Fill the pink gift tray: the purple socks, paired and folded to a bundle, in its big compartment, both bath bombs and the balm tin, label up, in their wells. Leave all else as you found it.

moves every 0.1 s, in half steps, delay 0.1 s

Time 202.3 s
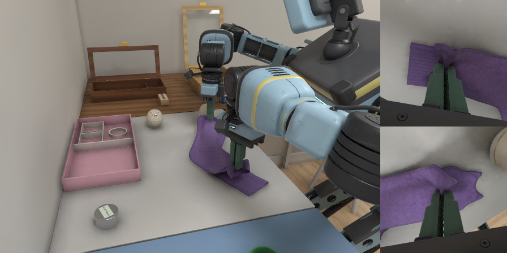C526 R518601470500600500528500596004e539544544 L529601396500600500437500578003e556548324

R524538505 L524538505
R518534503 L520534504
R510520503 L510520501
hold
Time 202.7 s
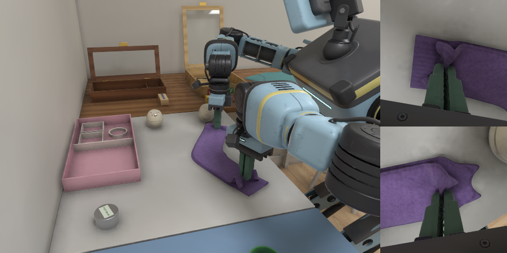C526 R522609471500600500528500596004e539547546 L534609397500600500437500578003e556551323

L500500500
hold
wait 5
R502502507500500500540 L509502496500498500540
R504504514500500500540 L516504494500498500540
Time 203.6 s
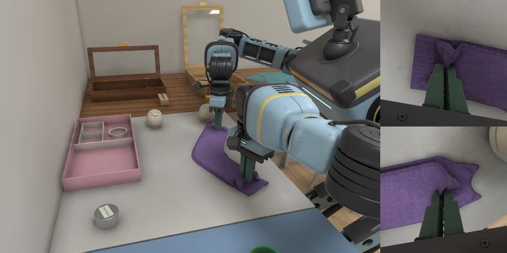C526 R522609471500600500528500596005e539547546 L534609397500600500437500578005e557551323

R503510511500500500540 L513510498500500500540
R501516502500500500529 L504516499500500500530
R500512500
hold
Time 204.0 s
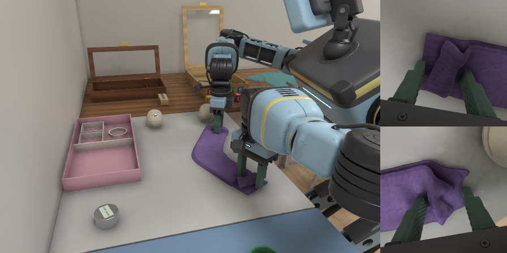C526 R523611473500600500528500596055e539548548 L537611396500600500437500577054e557552322

L500506500
hold
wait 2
R496506486501500498460 L491506510498500499460
R493506475501500498460 L484506520498500499460
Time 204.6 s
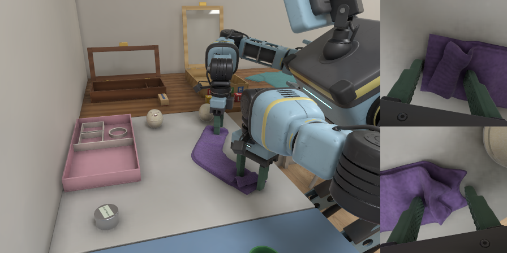C526 R523611473500600500528500596055e539548547 L537611396500600500436499577056e557552323

R491506473500500500460 L481506522499500498460
R494506477502500501490 L484506518501500498461
R498506487502500499490 L491506510
R499506496501500498494 L497506503
